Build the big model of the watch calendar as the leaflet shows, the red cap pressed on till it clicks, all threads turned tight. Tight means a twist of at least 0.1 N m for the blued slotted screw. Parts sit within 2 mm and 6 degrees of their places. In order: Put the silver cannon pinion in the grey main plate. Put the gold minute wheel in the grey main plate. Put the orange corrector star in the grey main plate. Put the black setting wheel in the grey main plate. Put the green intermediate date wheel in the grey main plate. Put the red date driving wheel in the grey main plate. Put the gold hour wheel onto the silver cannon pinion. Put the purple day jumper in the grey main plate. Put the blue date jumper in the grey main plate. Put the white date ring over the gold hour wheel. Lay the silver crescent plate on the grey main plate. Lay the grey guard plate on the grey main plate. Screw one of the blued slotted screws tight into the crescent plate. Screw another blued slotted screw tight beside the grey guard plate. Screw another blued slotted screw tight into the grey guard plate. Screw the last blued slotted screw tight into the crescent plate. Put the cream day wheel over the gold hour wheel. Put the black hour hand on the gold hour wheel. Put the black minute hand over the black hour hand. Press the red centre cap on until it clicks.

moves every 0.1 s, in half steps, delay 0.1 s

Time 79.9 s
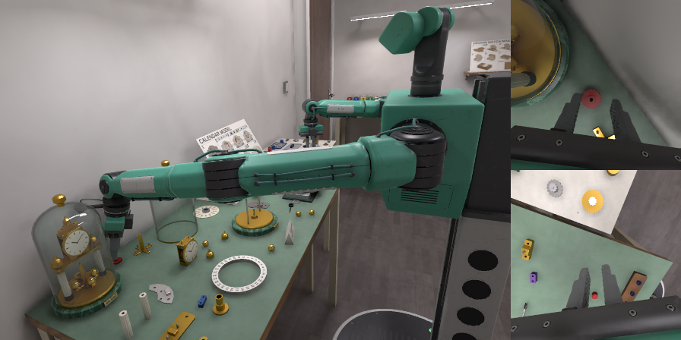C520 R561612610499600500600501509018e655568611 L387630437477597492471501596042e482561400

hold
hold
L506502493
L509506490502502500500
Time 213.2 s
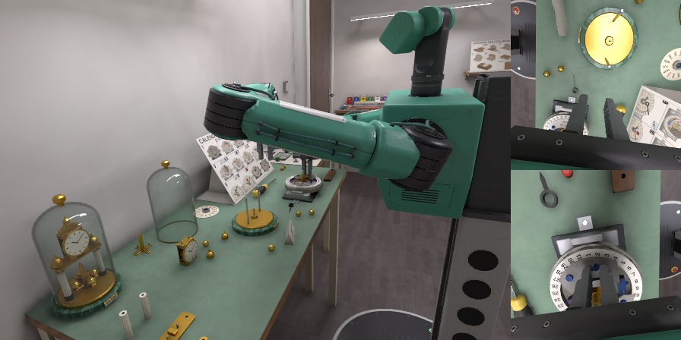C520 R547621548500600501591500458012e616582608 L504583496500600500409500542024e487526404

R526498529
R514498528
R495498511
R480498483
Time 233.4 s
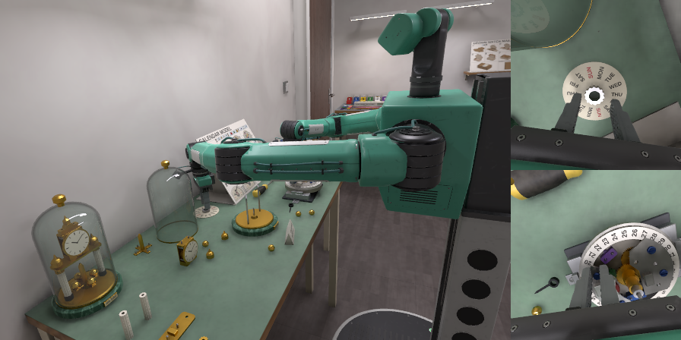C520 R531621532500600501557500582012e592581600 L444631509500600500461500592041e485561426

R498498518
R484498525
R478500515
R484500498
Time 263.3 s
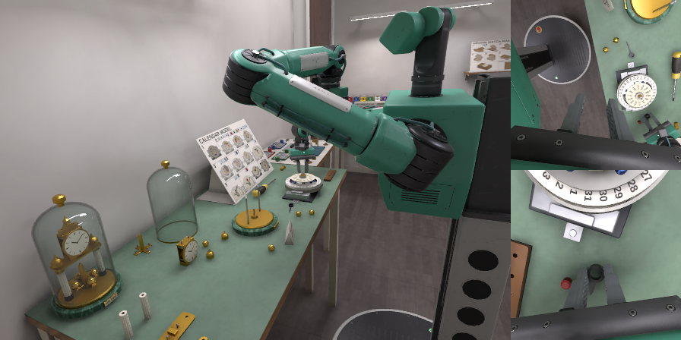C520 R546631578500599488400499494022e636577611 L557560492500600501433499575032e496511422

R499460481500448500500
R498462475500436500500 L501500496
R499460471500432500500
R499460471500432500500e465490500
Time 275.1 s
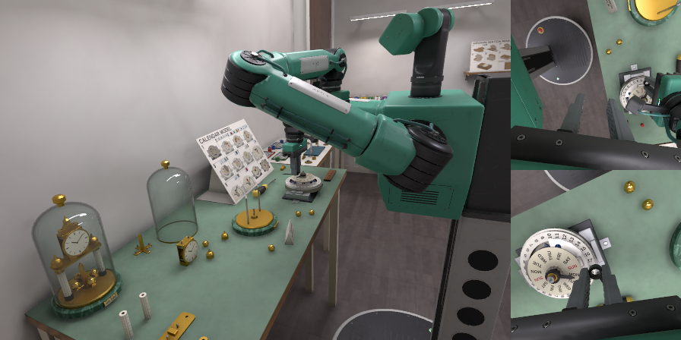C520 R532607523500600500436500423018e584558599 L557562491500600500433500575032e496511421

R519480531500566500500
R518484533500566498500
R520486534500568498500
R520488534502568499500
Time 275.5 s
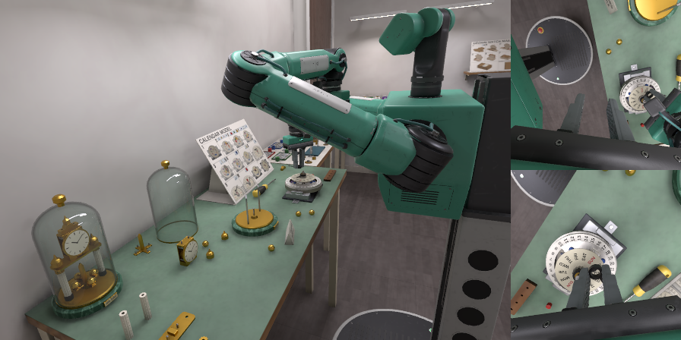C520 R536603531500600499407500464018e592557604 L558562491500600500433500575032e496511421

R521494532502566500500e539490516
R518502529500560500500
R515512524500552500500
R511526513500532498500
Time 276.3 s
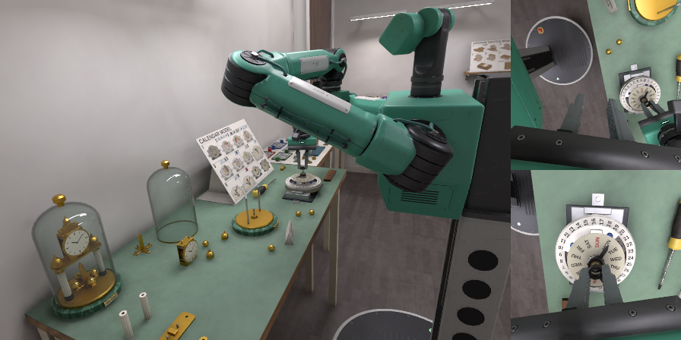C520 R541609540500600499402500521018e604558608 L557562491500600500433500575032e496511421

hold
R500498498
hold
R500500498
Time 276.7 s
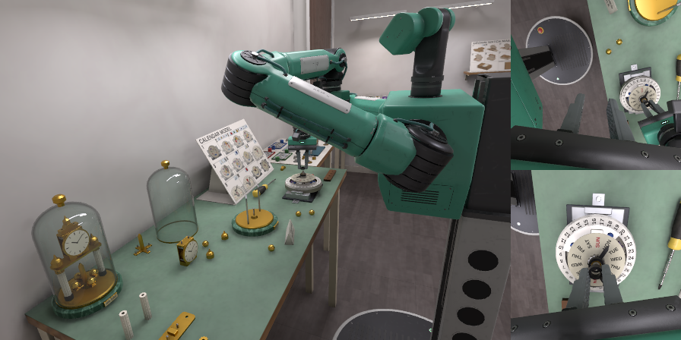C520 R541609540500600499402500521018e604558608 L558562491500600500433500575032e496511421

R502504500500502500500
R501506502496502501500
R501506502487500503500
R502506500480500505500
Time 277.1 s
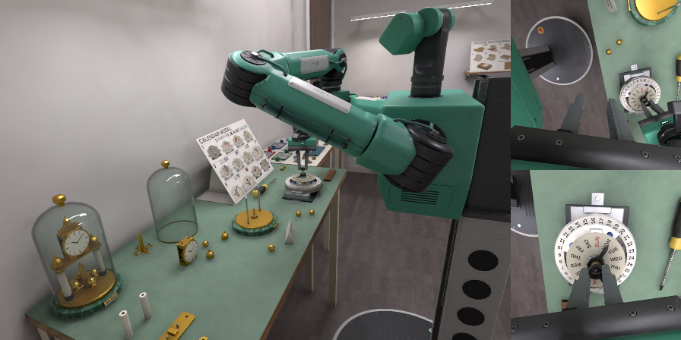C520 R541610541499600495402500521018e607560609 L557562491500600500433500575032e496511421

R502508500483500504500
R502506500491500502500
R500506498496500501500
R500506498
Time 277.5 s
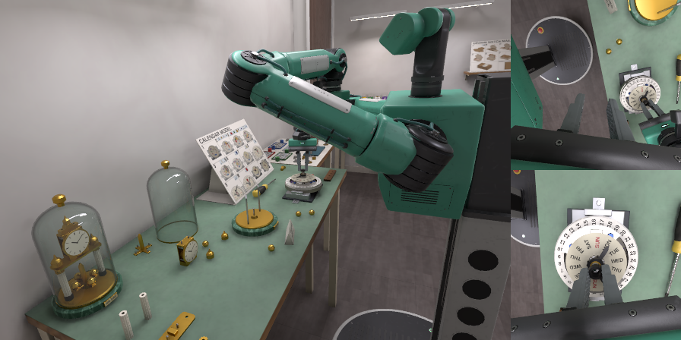C520 R541612541497599486402500521018e612562610 L558562491500600500433500575032e496511421

R500504498
R503502495
R501502494
R497502495
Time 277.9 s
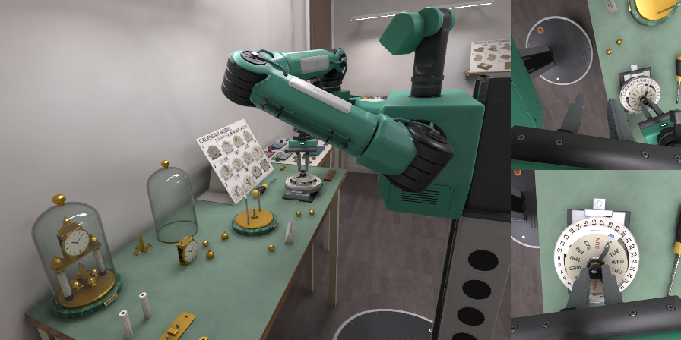C520 R541613541497599486402500521018e612562611 L558562491500600500433500575032e496511421

R498502493
R500504492
hold
R500500494
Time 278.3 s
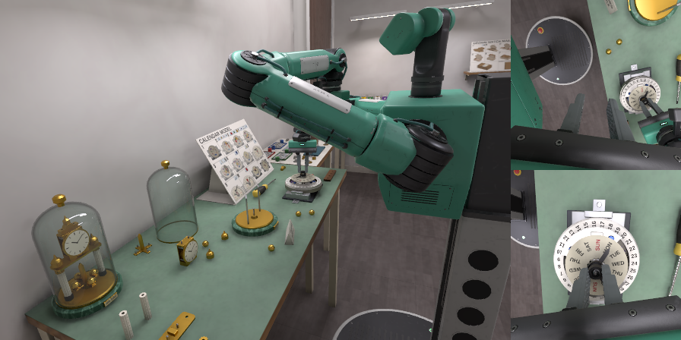C520 R541613540497599486402500521018e612563610 L557562491500600500433500575032e496511421

R500498494506500500500
R499500496513500497500
R501500496517500496500
R500500498517500498500
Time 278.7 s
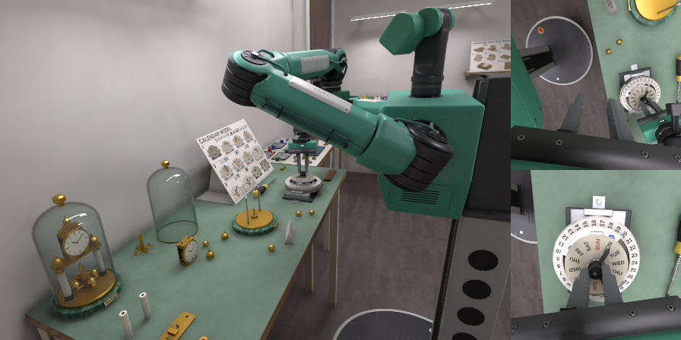C520 R541614540499600493402501521018e609562610 L558562491500600500433500575032e496511421

R500502500511500499500
R500504498
hold
R500502498
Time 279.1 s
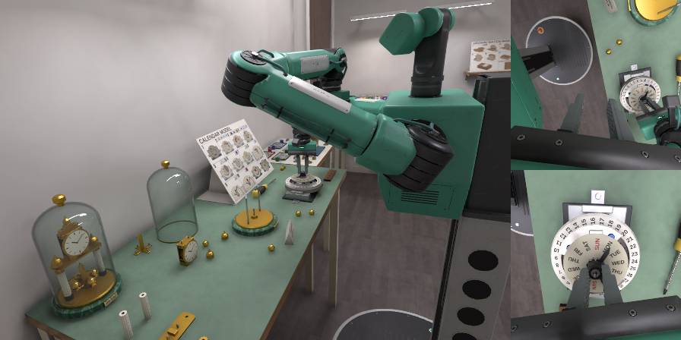C520 R541614540500600499402500521018e605561609 L558562491500600500433500575032e496511421

hold
hold
R500498498
hold
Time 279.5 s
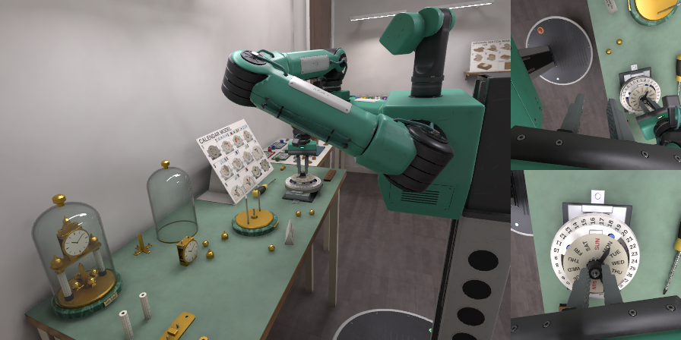C520 R541614540500600499402500521018e605561609 L558562491500600500433500575032e496511421

hold
hold
R500498498500500500510
R500498498500500500507
hold
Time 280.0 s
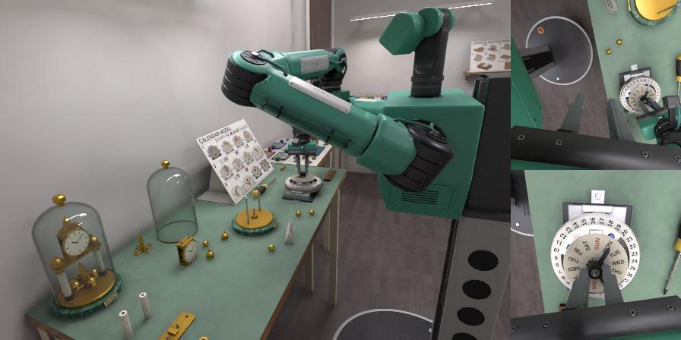C520 R541614541500600499402500521028e605561609 L558562491500600500433500575032e496511421

hold
R501496496
R501482496502500500500
R502466499
R506450510500498500500
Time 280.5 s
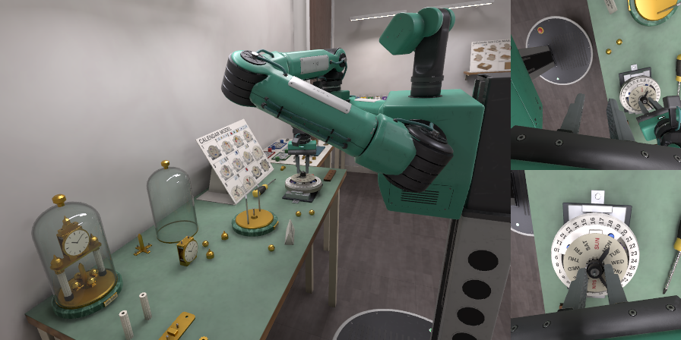C520 R541613541500600499402500521025e605561609 L558562491500600500433500575032e496511421

R512442526500494500504
R525460556500488500500
R537486585502482500500
R543512599502480500500
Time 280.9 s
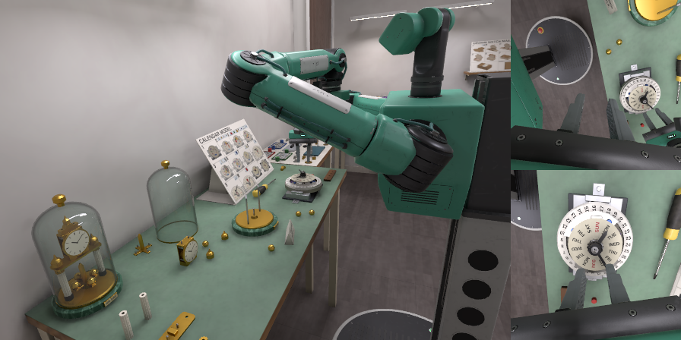C520 R543603547500600499401500516029e612557611 L557562491500600500433500575032e496511421

R545530602500480500500
R540548595500480498500e597510508
R536560587502478499500
R530570569502480500500
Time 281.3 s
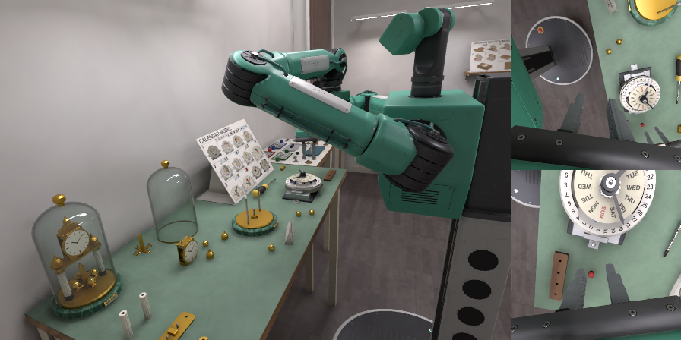C520 R553611572500600499400500499029e639560613 L558562491500600500433500575032e496512421

R525576549502482500500
R514566528502486500500
R506550510
R502526500500498500500
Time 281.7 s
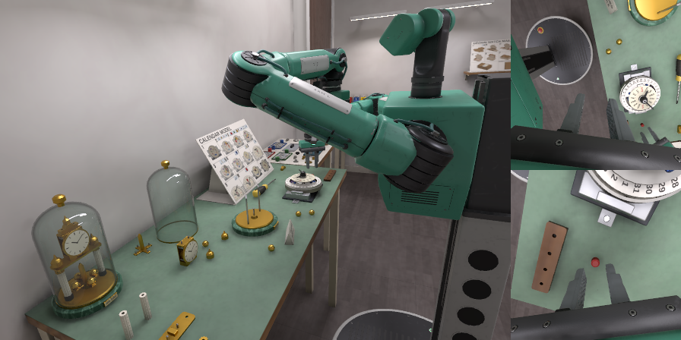C520 R557625581500600500401500488029e645563613 L558562491500600500433500575032e496512421

hold
hold
hold
hold
hold
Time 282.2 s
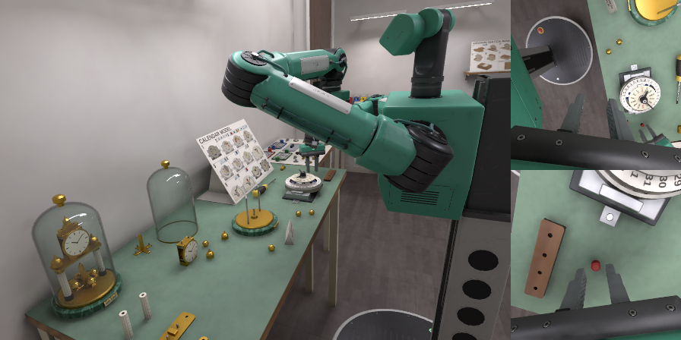C520 R558629582500600500401500487029e645564613 L558562491500600500433500575032e496512421

R501496496
hold
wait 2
R500510498
R500524498
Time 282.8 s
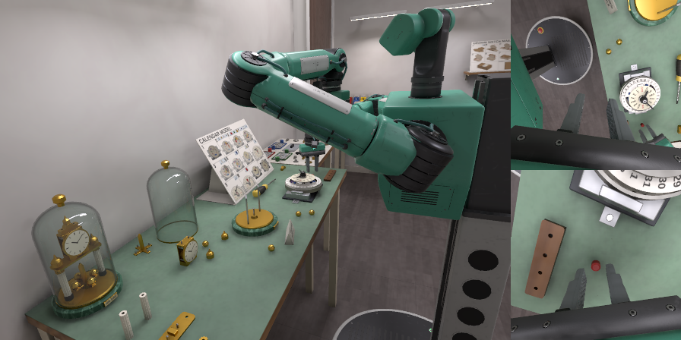C520 R557629581500600500401500487029e645564613 L558562491500600500433500575032e496512421

R500528498
R500524498
R500514498
R500504498502500500471
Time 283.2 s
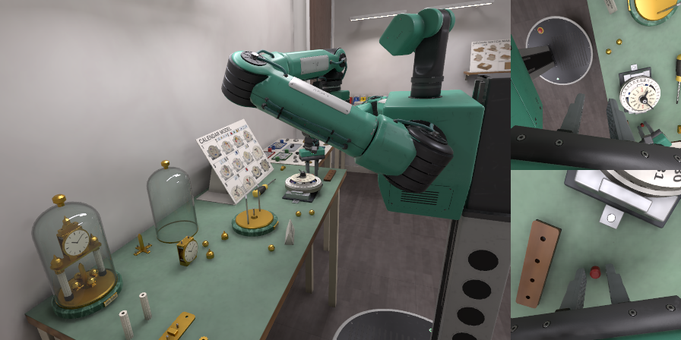C520 R557635582500600500401500487029e644566613 L558562491500600500433500575032e496512421

hold
R501498496
hold
R500494498
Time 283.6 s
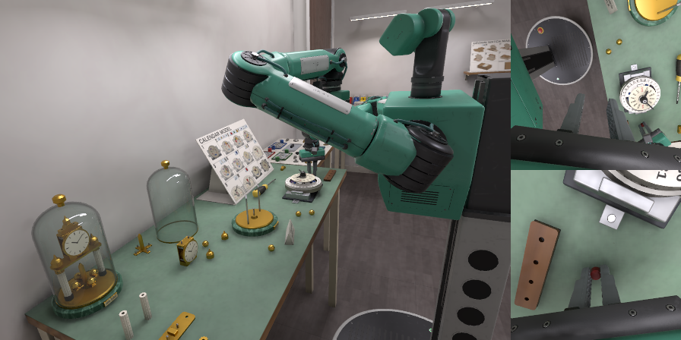C520 R557635582500600500401500487014e644566613 L558562491500600500433500575032e496512421

R500478498
R499456496
R496430484e493478502
R491414471500502500500
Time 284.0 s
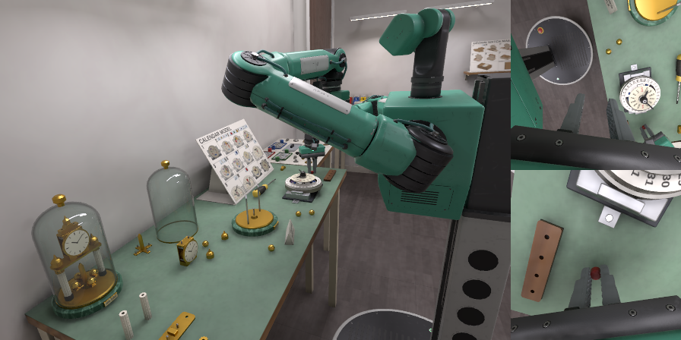C520 R557629581500600500401500487014e644565613 L558562491500600500433500575032e496512421

R480408450
R472414429500502500500
R465424415500502500500
R463436406498502500500
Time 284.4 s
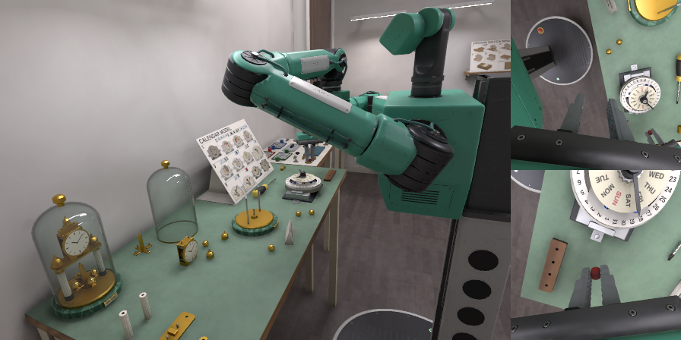C520 R552610569500600501401500488014e636560613 L558562491500600500433500575032e496512421

R461452398498502500500e395478490 Le500502502
R460468395500502500500
R465494407500502500500
R471518425
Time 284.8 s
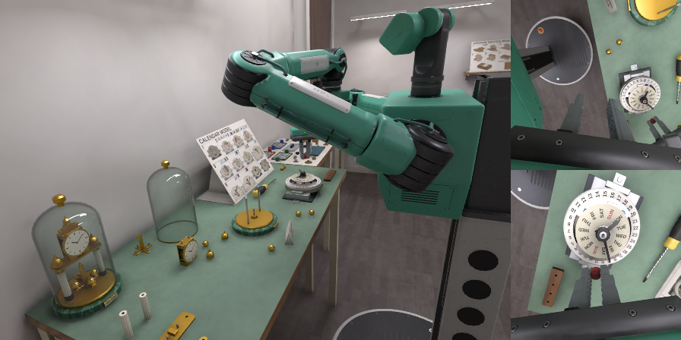C520 R544601548500600501401500490014e614556611 L557562491500600500433500575032e496511421

R486532457
R498534483
R503522497
hold
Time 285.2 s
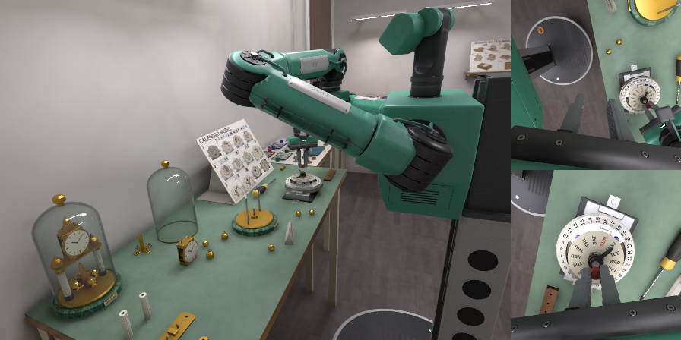C520 R541608540500600500400500490014e604559608 L558562491500600500433500575032e496511421

hold
hold
R500500498
R500504500
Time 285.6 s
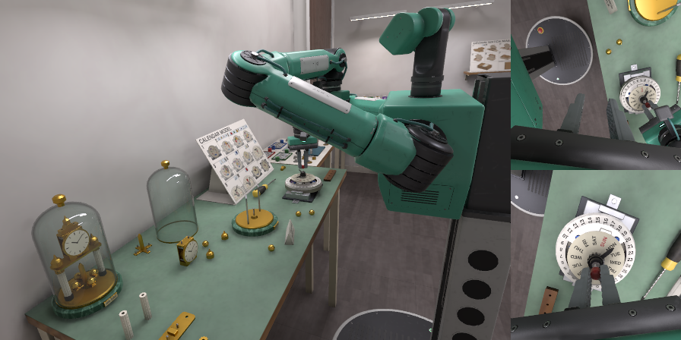C520 R541608540500600500400500490014e604559608 L557562491500600500433500575032e496511421

R500506498
R501508496
R501508494
R501508496
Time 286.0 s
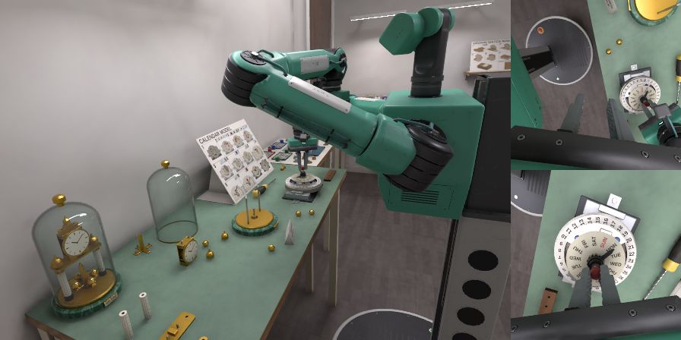C520 R541610540500600500400500490014e604560608 L558562491500600500433500575032e496511421

R500508498
R500508498
hold
hold
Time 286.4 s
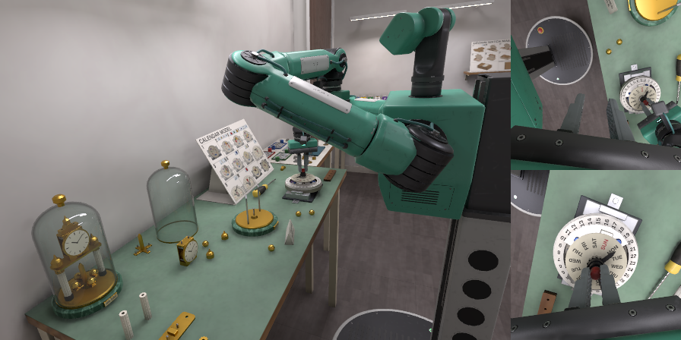C520 R541612540500600500400500490014e604561608 L558562491500600500433500575032e496511421

hold
R500504498
R500508498
R500512498
R500516498
hold
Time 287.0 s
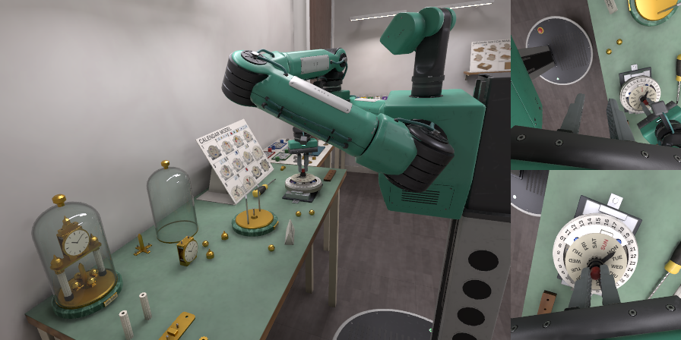C520 R541612540500600500400500490014e604561608 L558562491500600500433500575032e496511421

hold
R500518498
R500520498
R500520498
hold
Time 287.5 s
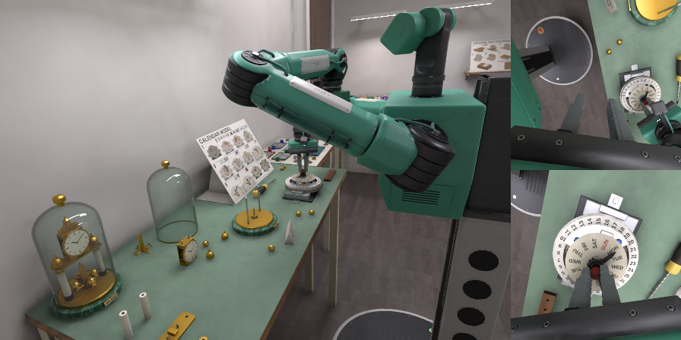C520 R541612540500600500400500490014e604561608 L558562491500600500433500575032e496512421

hold
R500508500
R500498500
R500496498
